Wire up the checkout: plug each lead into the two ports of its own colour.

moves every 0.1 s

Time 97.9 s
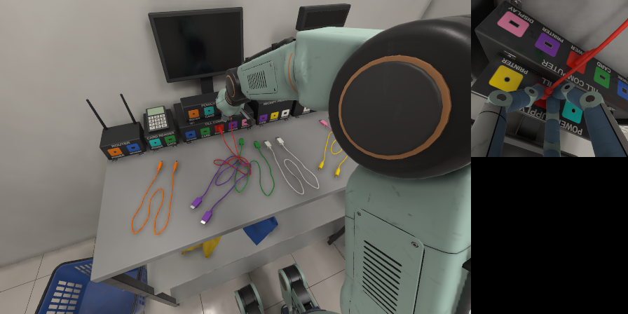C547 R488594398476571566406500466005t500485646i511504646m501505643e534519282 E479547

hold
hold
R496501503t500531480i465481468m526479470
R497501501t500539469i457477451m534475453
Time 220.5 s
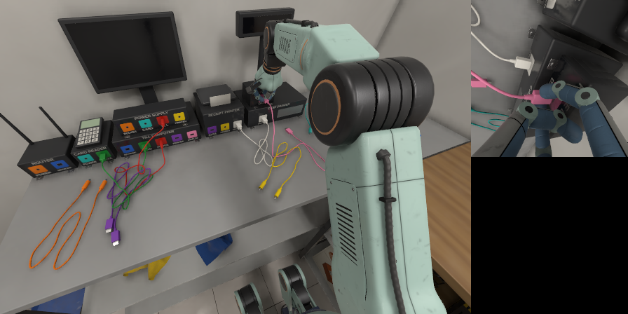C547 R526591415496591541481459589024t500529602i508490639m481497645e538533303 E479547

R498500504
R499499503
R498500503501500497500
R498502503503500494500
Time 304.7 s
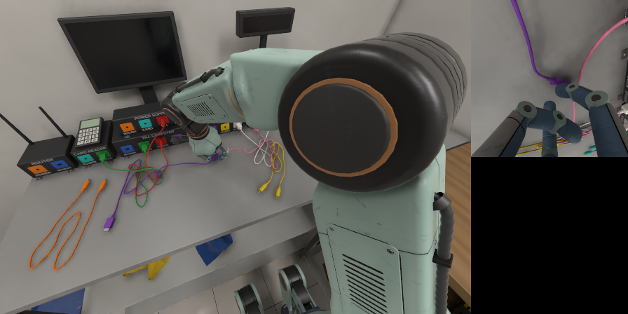C547 R480615357518595525554469578026t500528602i515509647m485509646e523522282 E479547

R494504504
R493504504
R494504504
R495503504
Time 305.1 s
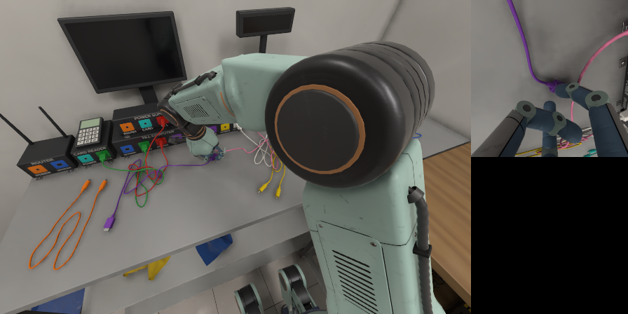C547 R478617359518595525554469578026t500528602i515509647m485509646e521524284 E479547

R496502503
R496502503i502499500
R497503502i503499501
R498504502i504499501
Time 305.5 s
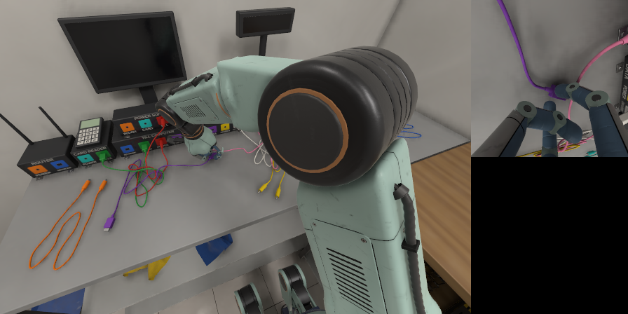C547 R476617360518595526554469578026t500528602i515509646m485509646e520525285 E479547

Ri504499501
Ri502498501
R500501500i499499501
Ri497500500
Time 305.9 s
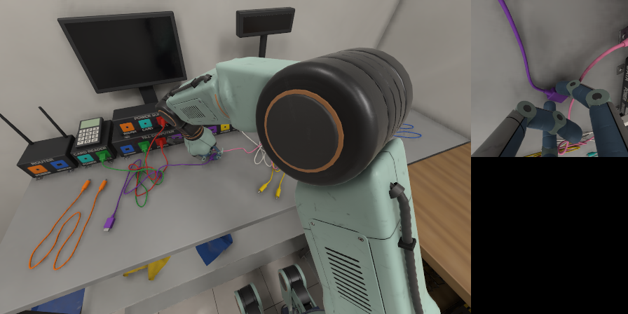C547 R476618360518595526554469578027t500528602i518508647m485509646e519526286 E479547

Ri497501499
hold
hold
R500501500
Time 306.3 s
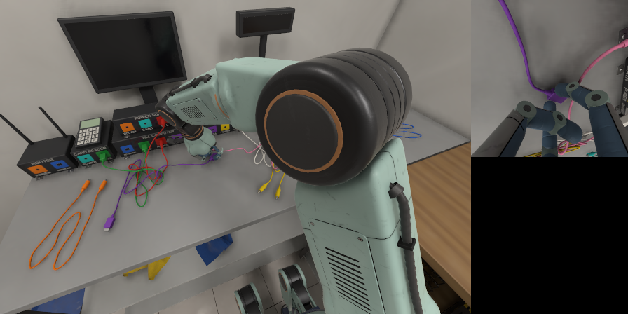C547 R476618360518595526554469578026t500528602i515508647m485509646e519526286 E479547

R500502500m499499500
R500503500
R500504500i499500500
Ri498500499
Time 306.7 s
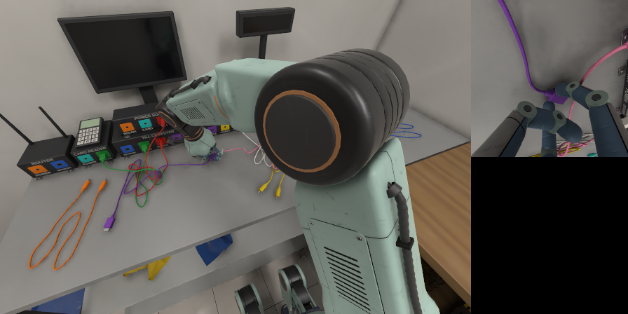C547 R476619360518595526554469578027t500528602i516509647m484508647e519526286 E479547

R500502500i497500499m501500500
R500502499m503501500
Ri496500499m504501500
R500501500m505501500
